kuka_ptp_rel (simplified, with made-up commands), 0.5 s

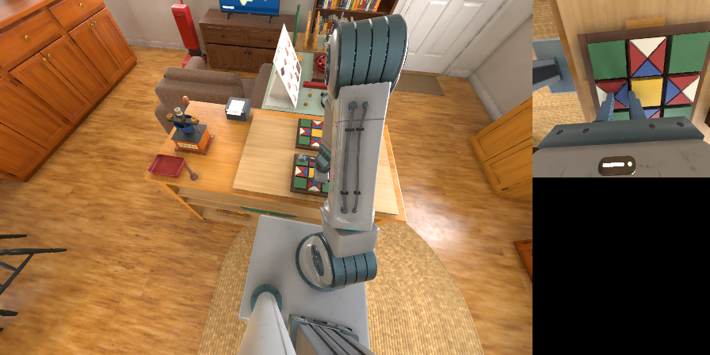R joints -20 35 -20 137 52 15 42, 396 16 49, 0 1 -100, 100 2 0, 26. Torso joints 535. Base. Camera -12 162 757, 47 9 -88, 19 -98 0

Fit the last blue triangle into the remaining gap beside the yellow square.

PTP_REL {A1 0.02, A2 -0.02, A3 0.11, A4 0.10, A5 0.07, A6 -0.09, A7 -0.03}
GRIP(40.6)
